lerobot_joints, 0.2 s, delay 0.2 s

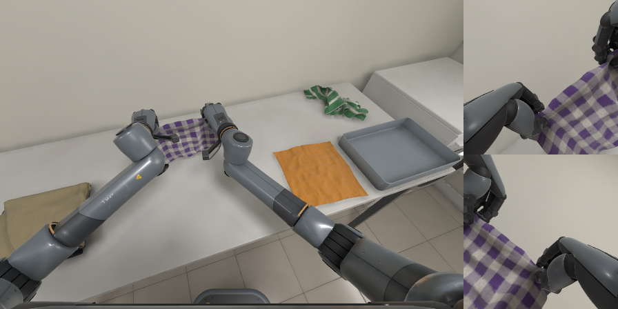R joints 27 10 -43 77 -47 -22 73, 673 87 1016, 65 30 -70, 63 30 72, 0, tips 17 43 121, 25 59 125, 6 60 124, -13 54 121. L joints 12 42 -30 112 -11 -66 65, 615 261 1016, 38 12 -92, -88 -25 -40, 0, tips 17 -42 122, 25 -58 124, 6 -58 124, -13 -53 121. Torso joints 755. Base. Head 0 52. Camera 126 0 1503, 62 0 -78, 0 -100 0
{"right_j1.pos": 26.7, "right_j2.pos": 9.7, "right_j3.pos": -42.8, "right_j4.pos": 77.0, "right_j5.pos": -46.7, "right_j6.pos": -21.5, "right_j7.pos": 73.1, "right_grip.pos": 0, "right_thumb_x.pos": 17.3, "right_thumb_y.pos": 42.8, "right_thumb_z.pos": 121.3, "right_index_x.pos": 24.6, "right_index_y.pos": 58.9, "right_index_z.pos": 124.8, "right_middle_x.pos": 5.6, "right_middle_y.pos": 59.8, "right_middle_z.pos": 123.9, "right_ring_x.pos": -13.2, "right_ring_y.pos": 53.9, "right_ring_z.pos": 121.3, "left_j1.pos": 11.6, "left_j2.pos": 42.3, "left_j3.pos": -30.4, "left_j4.pos": 112.4, "left_j5.pos": -11.1, "left_j6.pos": -65.8, "left_j7.pos": 65.5, "left_grip.pos": 0, "left_thumb_x.pos": 17.5, "left_thumb_y.pos": -42.1, "left_thumb_z.pos": 121.7, "left_index_x.pos": 24.5, "left_index_y.pos": -58.3, "left_index_z.pos": 124.2, "left_middle_x.pos": 5.6, "left_middle_y.pos": -58.1, "left_middle_z.pos": 124.2, "left_ring_x.pos": -13.1, "left_ring_y.pos": -53.2, "left_ring_z.pos": 120.7, "t1.pos": 755.1, "forward.pos": 0.0, "left.pos": 0.0, "turn_left.pos": 0.0, "pan.pos": 0.0, "tilt.pos": 51.7}

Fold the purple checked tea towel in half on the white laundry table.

{"right_j1.pos": 28.9, "right_j2.pos": 7.4, "right_j3.pos": -36.6, "right_j4.pos": 64.8, "right_j5.pos": -88.1, "right_j6.pos": -12.7, "right_j7.pos": 112.2, "right_grip.pos": 0, "right_thumb_x.pos": 20.2, "right_thumb_y.pos": 63.9, "right_thumb_z.pos": 111.3, "right_index_x.pos": 23.6, "right_index_y.pos": 41.8, "right_index_z.pos": 117.7, "right_middle_x.pos": 5.6, "right_middle_y.pos": 53.3, "right_middle_z.pos": 120.7, "right_ring_x.pos": -13.3, "right_ring_y.pos": 54.5, "right_ring_z.pos": 121.2, "left_j1.pos": 12.6, "left_j2.pos": 41.2, "left_j3.pos": -31.2, "left_j4.pos": 106.9, "left_j5.pos": -15.7, "left_j6.pos": -60.8, "left_j7.pos": 68.0, "left_grip.pos": 0, "left_thumb_x.pos": 20.4, "left_thumb_y.pos": -63.6, "left_thumb_z.pos": 111.7, "left_index_x.pos": 23.5, "left_index_y.pos": -43.4, "left_index_z.pos": 118.2, "left_middle_x.pos": 5.6, "left_middle_y.pos": -50.3, "left_middle_z.pos": 120.8, "left_ring_x.pos": -13.4, "left_ring_y.pos": -53.9, "left_ring_z.pos": 120.7, "t1.pos": 755.6, "forward.pos": 0.0, "left.pos": 0.0, "turn_left.pos": 0.0, "pan.pos": -0.2, "tilt.pos": 51.7}
